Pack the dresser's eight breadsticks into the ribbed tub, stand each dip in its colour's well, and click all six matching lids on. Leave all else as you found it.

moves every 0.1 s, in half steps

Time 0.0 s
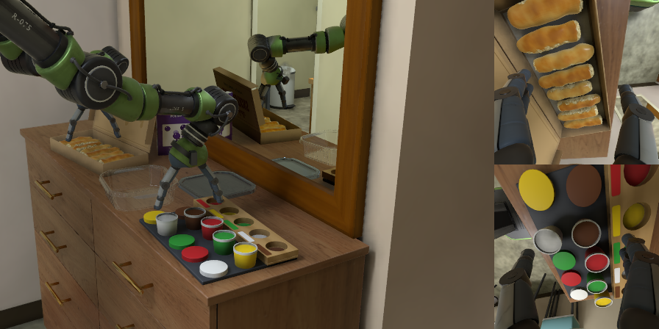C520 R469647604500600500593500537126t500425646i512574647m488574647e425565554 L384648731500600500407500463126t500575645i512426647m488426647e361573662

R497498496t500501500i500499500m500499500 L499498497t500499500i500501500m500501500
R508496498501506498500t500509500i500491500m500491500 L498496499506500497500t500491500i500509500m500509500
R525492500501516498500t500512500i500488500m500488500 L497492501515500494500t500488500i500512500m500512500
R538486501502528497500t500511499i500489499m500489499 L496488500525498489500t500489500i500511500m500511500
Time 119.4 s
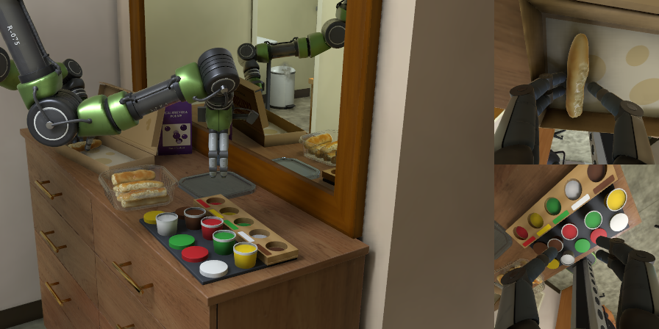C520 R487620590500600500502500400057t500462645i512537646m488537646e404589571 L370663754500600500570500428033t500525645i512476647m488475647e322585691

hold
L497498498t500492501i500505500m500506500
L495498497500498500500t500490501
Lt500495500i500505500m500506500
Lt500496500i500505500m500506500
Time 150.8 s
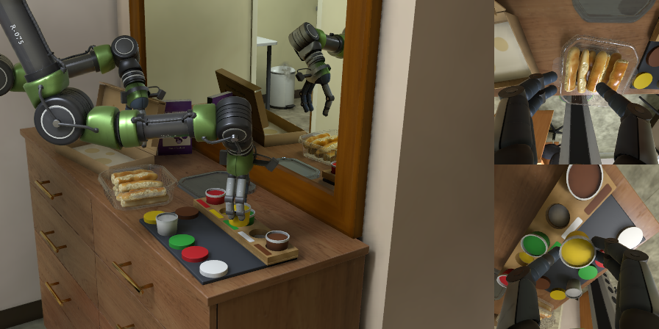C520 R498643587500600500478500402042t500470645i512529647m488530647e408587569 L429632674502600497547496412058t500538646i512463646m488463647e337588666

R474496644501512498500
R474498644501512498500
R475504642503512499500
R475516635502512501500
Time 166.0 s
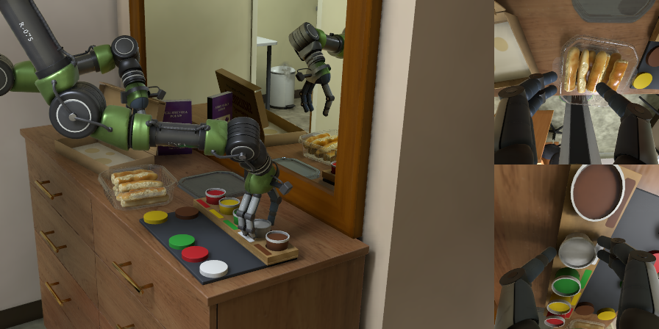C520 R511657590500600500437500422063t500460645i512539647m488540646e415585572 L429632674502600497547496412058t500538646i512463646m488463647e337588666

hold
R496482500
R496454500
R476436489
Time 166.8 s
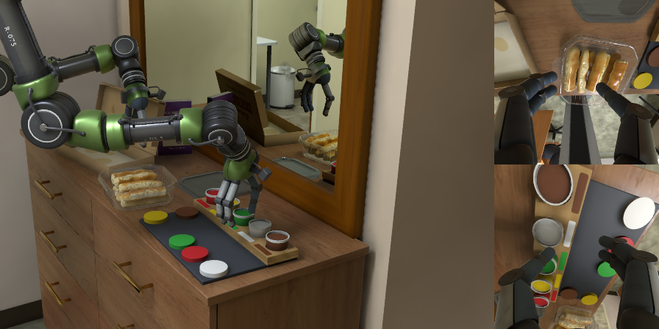C520 R497646582500600500437500422065t500458645i512541647m488541646e401590570 L429632674502600497547496412058t500538646i512463646m488463647e337588666

R370502434
R382506441
R399506448
R426504463
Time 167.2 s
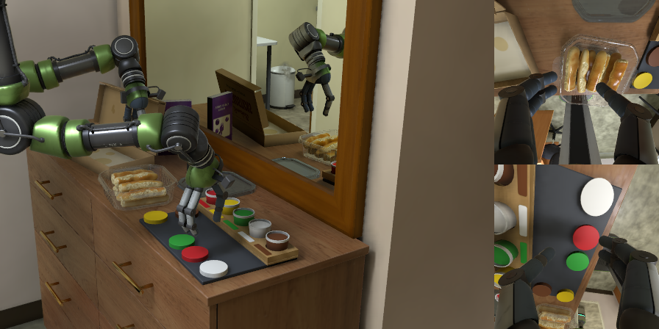C520 R478647572500600499437499422065t500458645i512541647m488541646e383593570 L429632674502600497547496412058t500538646i512463646m488463647e337588666

R457502478
R482500492499500502500
hold
R498498499
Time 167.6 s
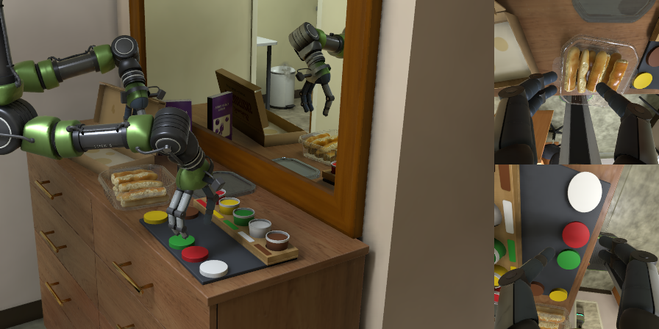C520 R475648571499600498437498422065t500458645i512541647m488541646e378593570 L429632674502600497547496412058t500538646i512463646m488463647e337588666

hold
R498502499
R498524499499500502500
R498548499
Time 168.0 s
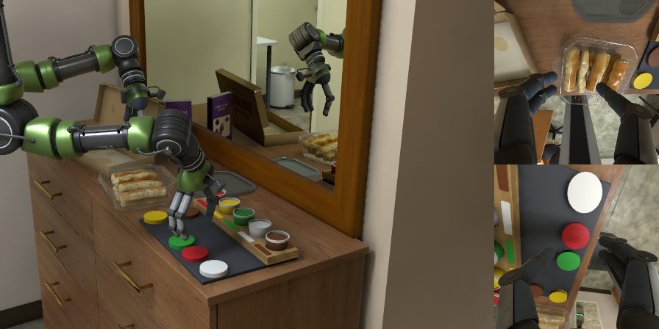C520 R475650570498600498437497422065t500458645i512541647m488541646e379593570 L429632674502600497547496412058t500538646i512463646m488463647e337588666

R498568499
R498572499
R498562499
R497546501
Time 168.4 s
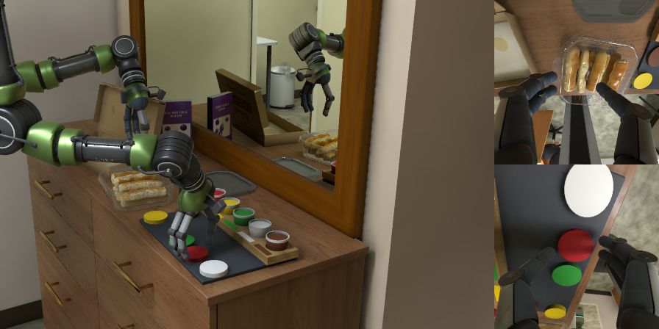C520 R475661570497600498437497422065t500458645i512541647m488541646e380593570 L429632674502600497547496412058t500538646i512463647m488463647e337588666

R497526501
hold
hold
Rt500499501
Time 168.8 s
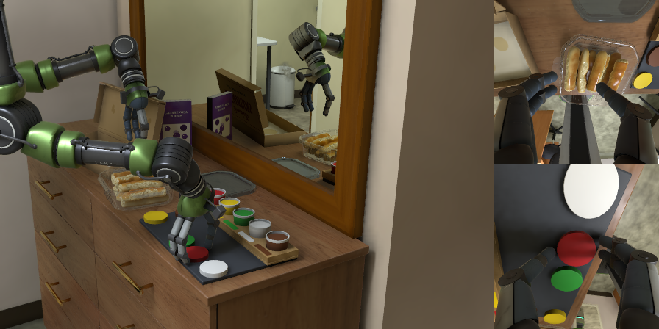C520 R475663570498600498437498422065t500459645i512541647m488541646e380593570 L429632674502600497547496412058t500538646i512463646m488463647e337587666

hold
Rt500498501
Rt500505500i500495500m500495500
hold
Ri500495500m500495500
Rt500505500i500495500m500495500
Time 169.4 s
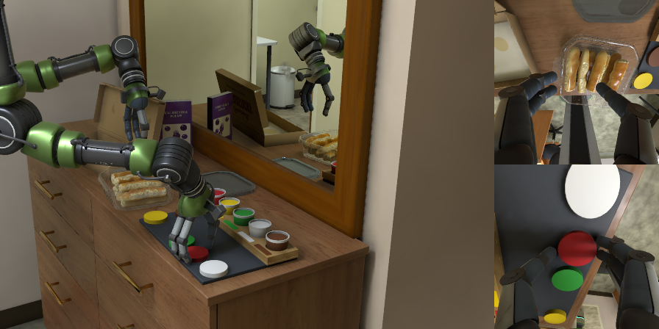C520 R475663571499600499437498422059t500460645i512536647m488537646e380593570 L429632674502600497547496412058t500538646i512463646m488463647e337587666

Rt500505500i500495500m500495500
Rt500501500i500499500m500499500
Rt500504500i500498500m500498500
Rt500506500
Ri500497499m500497499
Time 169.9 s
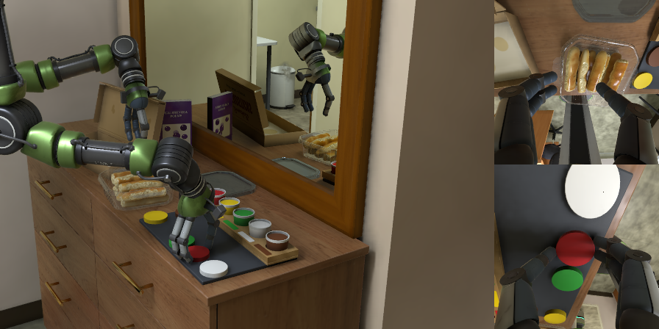C520 R475663571499600499437498422055t500461645i512533647m488533647e380593570 L429632674502600497547496412058t500538646i512463646m488463647e337588666

hold
R495496497m500498500
R495482497
R497460498
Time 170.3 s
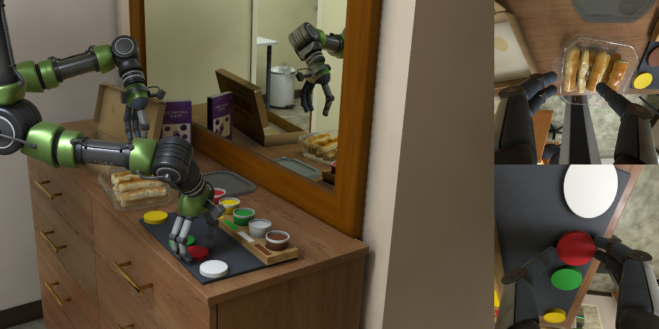C520 R475662570498600498437497422054t500462646i512533646m488534647e380593570 L429632674502600497547496412058t500538646i512463647m488463647e337588666

R499430502i500497500m500496500
R500418521
R503422552
R508442587
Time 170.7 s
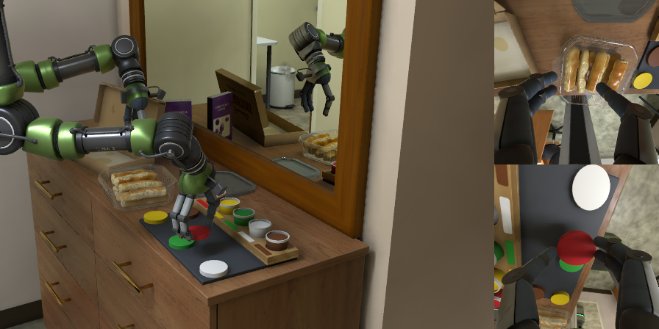C520 R475650575498600498437497422054t500462646i512533647m488534647e379593570 L429632673502600497547496412058t500538646i512463646m488463647e337588666

R512468614
R514486627
R515496632
R515498632
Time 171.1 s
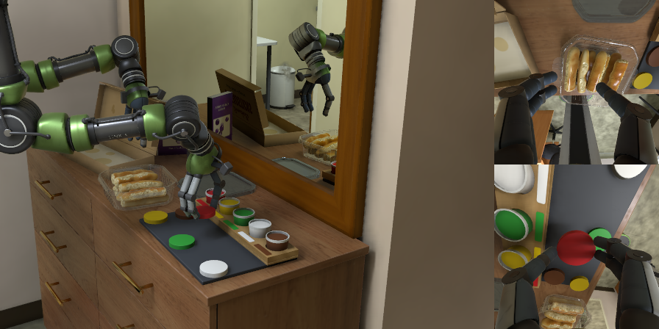C520 R478647595498600497437496422054t500462646i512533647m488534647e382593571 L429632674502600497547496412058t500538646i512463646m488463647e337588666

R515498632
R514498634
R514498634
R514498634
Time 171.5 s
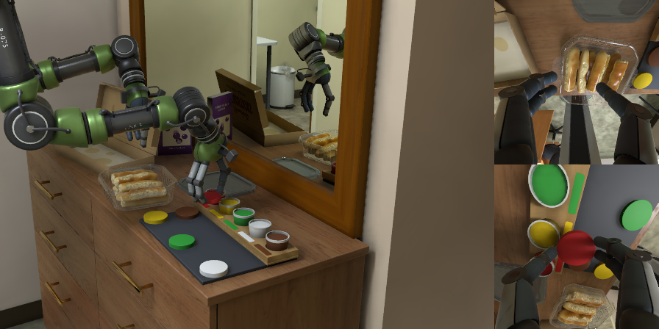C520 R481647617498600497437496422054t500462646i512533647m488534647e388592575 L429632674502600497547496412058t500538646i512463646m488463647e337588666

R514500631
R512506614
R509520586
R504528550
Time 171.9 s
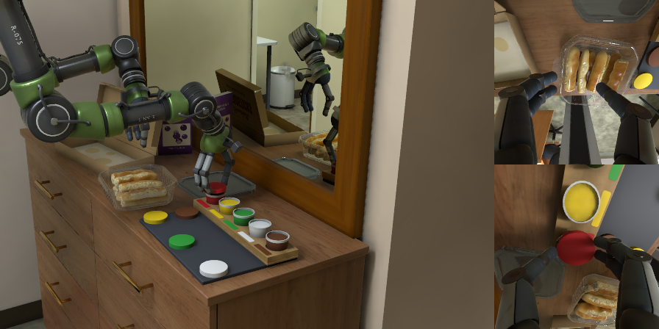C520 R483649635498600497437496422054t500462646i512533647m488534647e396590581 L429632674502600497547496412058t500538646i512463646m488463647e337588666

R501530523
R498522508
R497512501
hold
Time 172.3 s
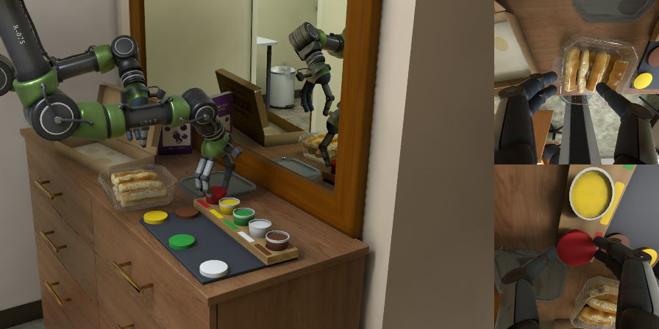C520 R483653637498600498437497422054t500462646i512533647m488534647e398590583 L429632674502600497547496412058t500538646i512463646m488463647e337588666

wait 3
Rt500503499i500497499m500497499
Rt500501500i500499500m500499500
Rt500499500i500501500m500501500
Rt500498500i500502500m500502500
Rt500497500i500504500m500504500
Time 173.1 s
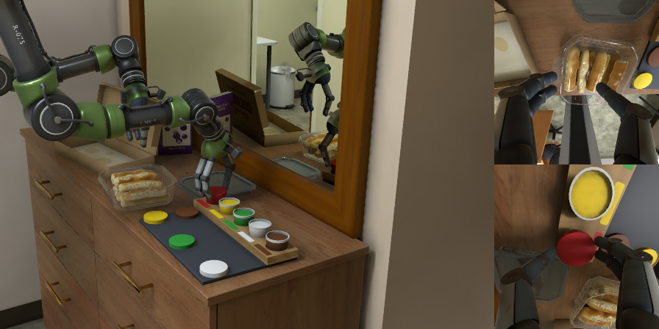C520 R483653637498600498437497422057t500461645i512534647m488535647e397590583 L429632674502600497547496412058t500538646i512463647m488463647e337588666

Rt500496500i500505500m500505500
Ri500506500m500506500
Rt500499500m500504500
R498494499
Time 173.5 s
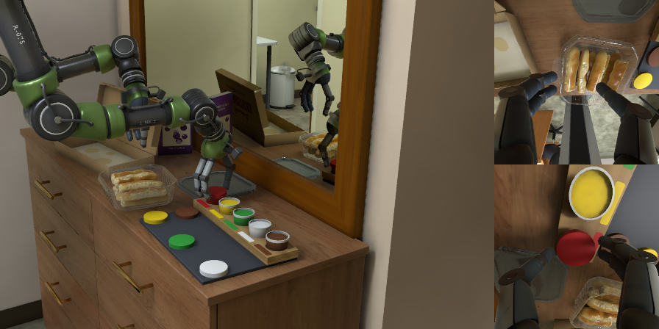C520 R483653637498600498437497422065t500458646i512540647m488541647e397590583 L429632674502600497547496412058t500538646i512463646m488463647e337588666

R498480499
R493464496
R466458483
R432464466
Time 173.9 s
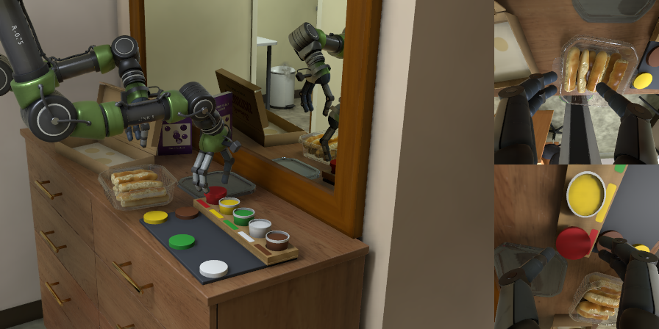C520 R481648636498600498437497422066t500458646i512541647m488541647e396590582 L429632674502600497547496412058t500538646i512463646m488463647e337588666

R398480450
R378492439
R370500434
R370504434
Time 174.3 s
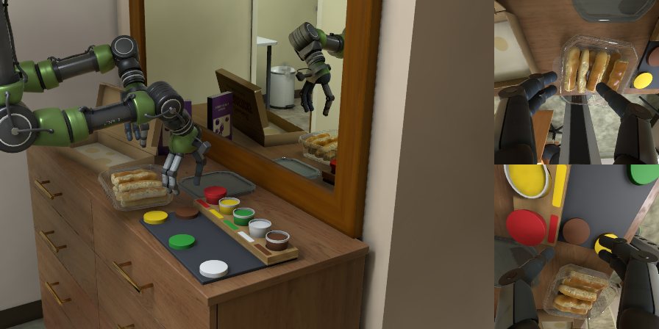C520 R462647626498600498437497422066t500458646i512541647m488541647e379593572 L429632674502600497547496412058t500538646i512463647m488463647e337588666

R385504443
R407504453
R440502471
hold
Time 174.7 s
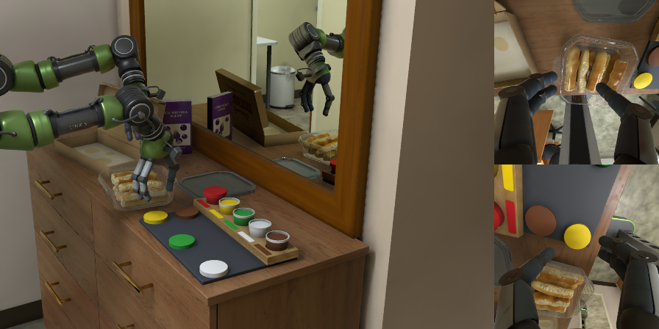C520 R447647618498600498437497422066t500458646i512541647m488541647e363592563 L429632674502600497547496412058t500538646i512463646m488463647e337587666

hold
hold
hold
hold
hold
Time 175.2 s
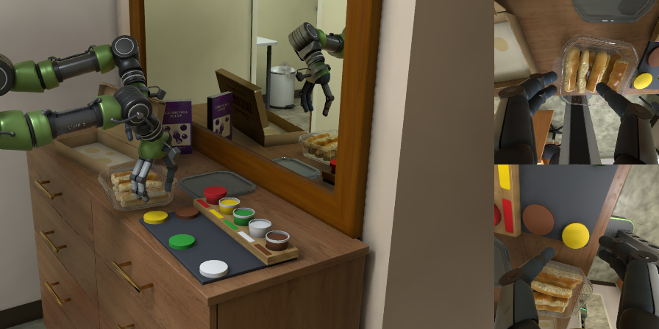C520 R447648618498600498437497422066t500458646i512541647m488541647e362592563 L429632674502600497547496412058t500538646i512463646m488463647e337588666

R497524498
R497550498499500497500
R497572498
R497576501
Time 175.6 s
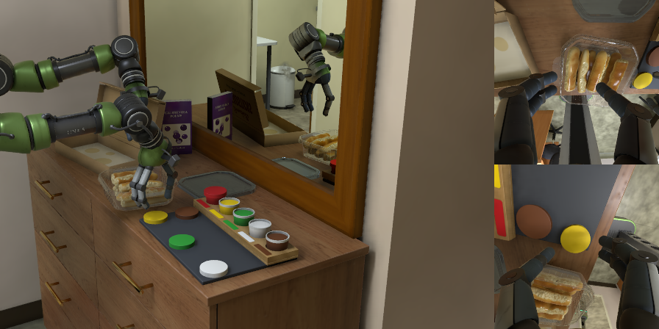C520 R447654618498600497437497422066t500458646i512541647m488541647e362592562 L429632674502600497547496412058t500538646i512463647m488463647e337588666

R497562501
R498546499
R498526499
hold
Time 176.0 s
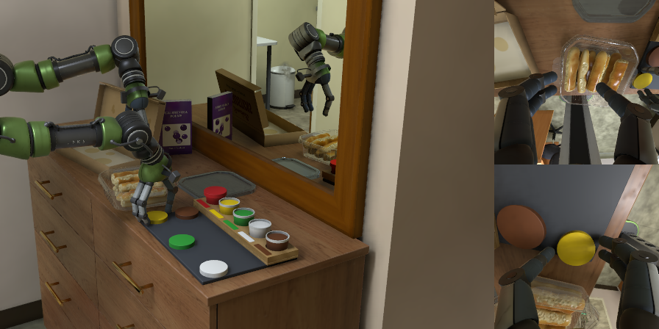C520 R447663618499600497437497422066t500458645i512541647m488541647e363592563 L429632674502600497547496412058t500538646i512463646m488463647e337588666

hold
hold
hold
Rt500504500i500496500m500496500
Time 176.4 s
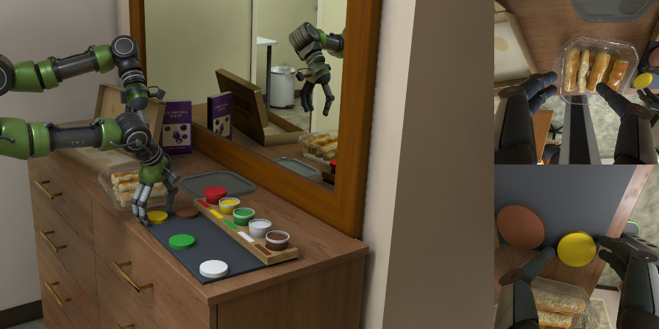C520 R447663618499600498437498422065t500458645i512541647m488541647e363592563 L429632674502600497547496412058t500538646i512463646m488463647e337587666

Rt500505500i500495500m500495500
Rt500505500i500495500m500495500
Rt500505500i500495500m500495500
Rt500505500i500495500m500495500
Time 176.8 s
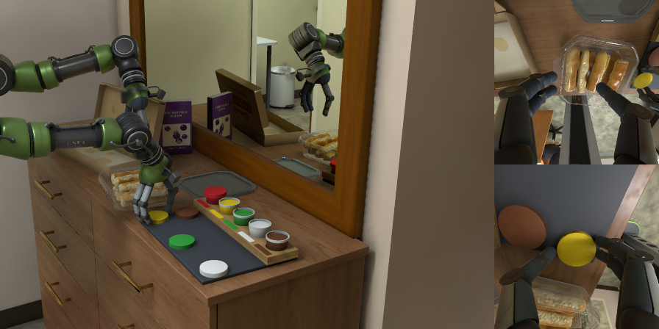C520 R447663619500600498437498422058t500460645i512535647m488535647e363592563 L429632674502600497547496412058t500538646i512463646m488463647e337587666

Ri500496500m500495500
Rt500503500i500499500m500498500
Rt500505499i500498499m500497499
hold
Rt500506500i500498500
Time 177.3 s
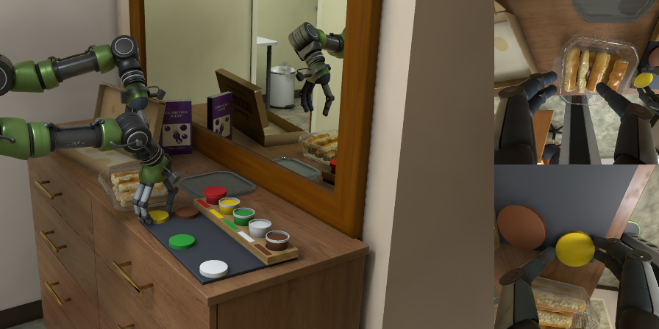C520 R447663619500600498437498422054t500461645i512532646m488533646e363592563 L429632674502600497547496412058t500538646i512463647m488463647e337588666

R495500497
R495488497
R495474497i500498500
R498444499i500497500m500497500
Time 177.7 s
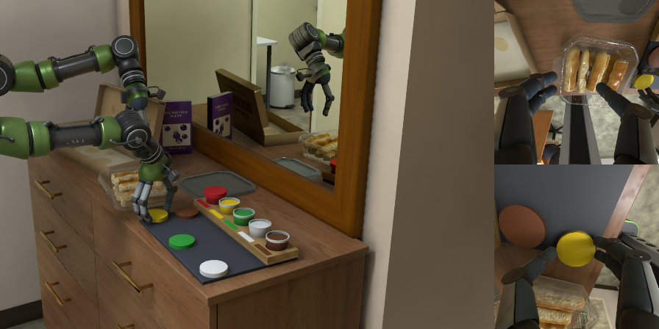C520 R447661618499600498437498422054t500462645i512532647m488533646e362592563 L429632674502600497547496412058t500538646i512463646m488463647e337588666

R504422500
R533418502
R569430504
R603456505
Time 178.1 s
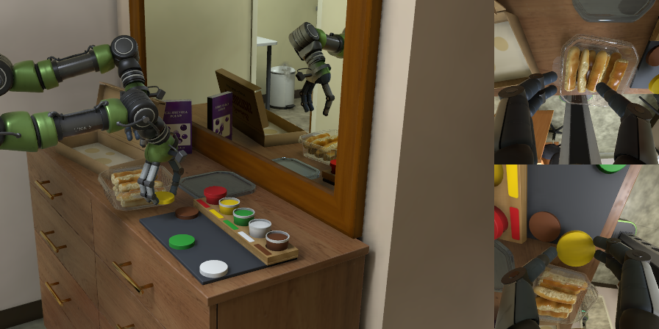C520 R453649619499600498437498422053t500462646i512532647m488533647e365592564 L428631674502600497547496412058t500538646i512463646m488463647e337588666

R622478507
R631492507
R633496508
R631496507
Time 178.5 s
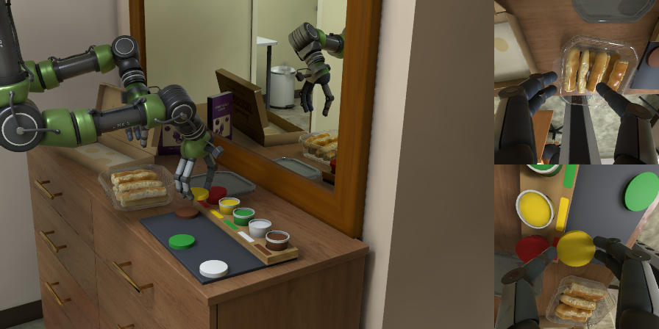C520 R475647620498600498437497422053t500462646i512532647m488533647e382593573 L429632674502600497547496412058t500538646i512463646m488463647e337588666

R625498506
R598510505
R567524503
R534530501
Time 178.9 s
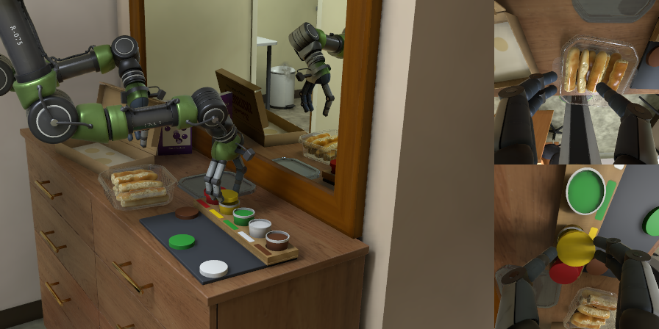C520 R491650621498600497437497422053t500462646i512532647m488533647e399590579 L429632674502600497547496412058t500538646i512463646m488463647e337588666

R513528501
R502516501
hold
hold
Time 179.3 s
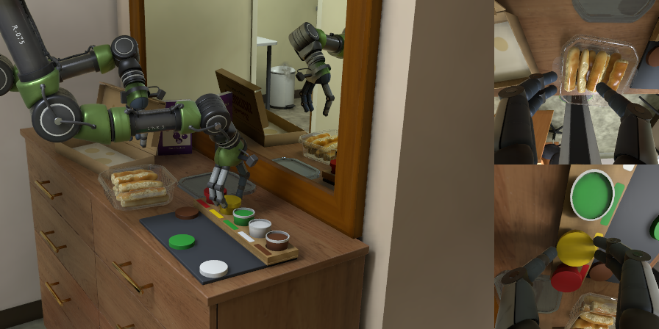C520 R492653621499600497437497422053t500462646i512532647m488533647e401589579 L429632674502600497547496412058t500538646i512463646m488463647e337588666

hold
Rt500503499i500497499
Rt500501500i500499500m500499500
Rt500499500i500501500m500501500
Rt500498500i500503500m500502500
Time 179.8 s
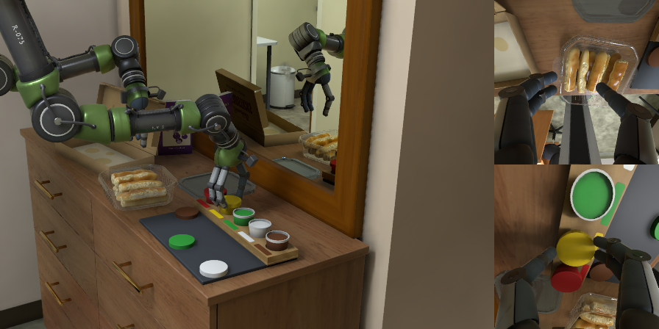C520 R492653621499600497437497422055t500461645i512533647m488534647e401589579 L429632674502600497547496412058t500538646i512463646m488463647e337588666

Rt500497500i500504500m500504500
Rt500496500i500505500m500505500
Rt500497500i500506500m500506500
Rt500499500i500505500m500504500
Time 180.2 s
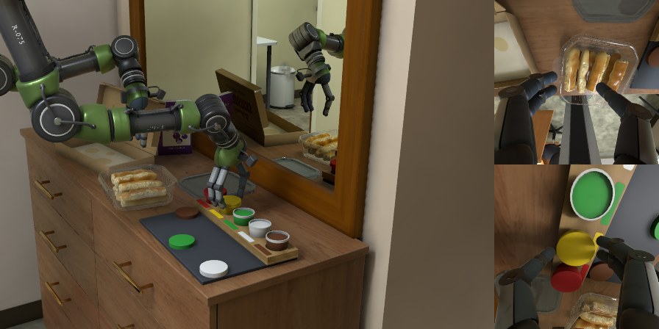C520 R492653622499600497437497422063t500458645i512538647m488539647e401589579 L429632674502600497547496412058t500538646i512463646m488463647e337588666

R498496499
R498482499
R496468500500498500500
R490460501500490500500
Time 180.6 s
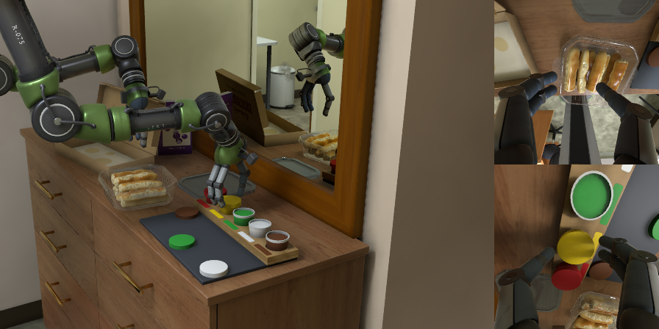C520 R492651621499600498437497422066t500458645i512541647m488541647e400589579 L429632674502600497547496412058t500538646i512463647m488463647e337588666

R480464503500482500500
R468474505500470500500
R452486508500462500500
R444494510500458500500
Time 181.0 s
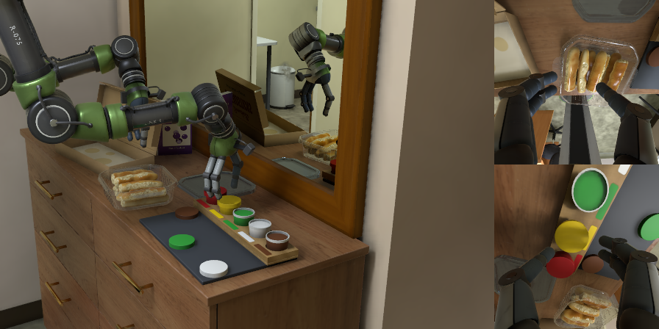C520 R488646622499600497449497414066t500458645i512541647m488541647e398590579 L429632674502600497547496412058t500538646i512463647m488463647e337588666

R440500510500456500500
R442502509500456500500
R442504509501454503500
R445502508501454503500
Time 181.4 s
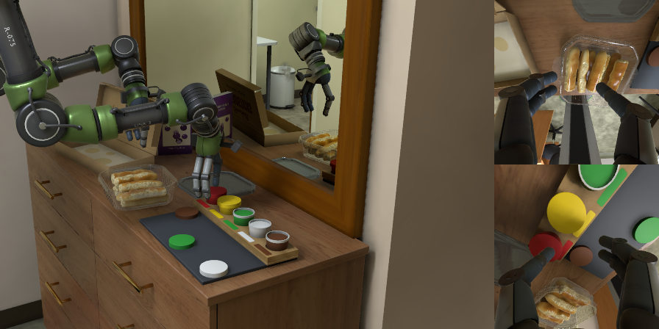C520 R479647624500600497472497404066t500458645i512541647m488541647e393591577 L429632674502600497547496412058t500538646i512463646m488463647e337588666

R445502508501456503500
R445502508500456500500
R448502507500458500500
R452502508500462500500
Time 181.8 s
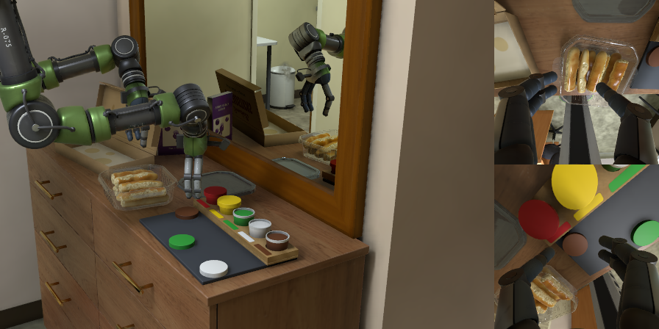C520 R470647625500600497497497400066t500458645i512541647m488541647e389592576 L429632674502600497547496412058t500538646i512463647m488463647e337588666

R462502506500470500500
R475500504500482500500
hold
hold
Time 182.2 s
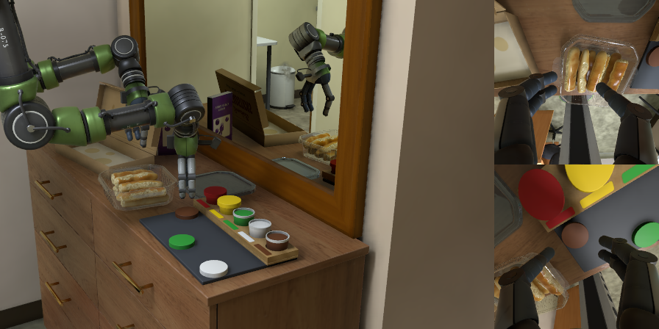C520 R465647626501600497511497401066t500458645i512541647m488541647e387592575 L429632674502600497547496412058t500538646i512463646m488463647e337588666

hold
R498524499
R500550500501500503500
R499572502
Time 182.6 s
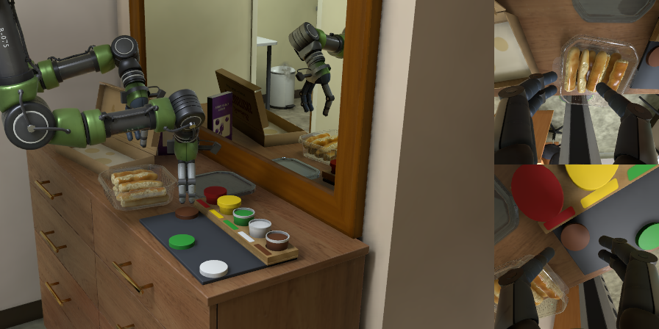C520 R465652626500600497511497401066t500458645i512541647m488541647e387592575 L429632674502600497547496412058t500538646i512463647m488463647e337588666

R499576502
R497564501
R498546499
R498524499
